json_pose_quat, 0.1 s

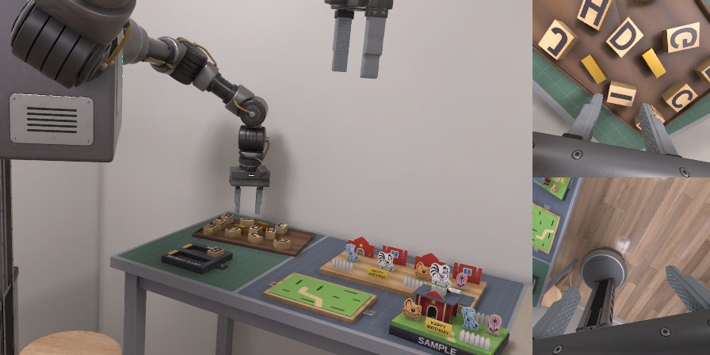R 449 -317 519, 0 0 -100, 0 -100 0, 110. L 480 558 58, 0 0 -100, -100 0 0, 48. Base. Camera 174 -1099 548, 20 95 -23, 98 -19 7
{"right": {"position": [0.449, -0.317, 0.519], "rotation": [0.000, 1.000, 0.000, 0.000], "gripper": 0.110}, "left": {"position": [0.480, 0.558, 0.058], "rotation": [0.000, 0.706, -0.709, 0.001], "gripper": 0.048}, "base": [0.000, 0.000, 0.000]}

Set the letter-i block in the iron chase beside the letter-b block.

{"left": {"position": [0.481, 0.559, 0.055], "rotation": [0.001, 0.709, -0.706, 0.001]}}
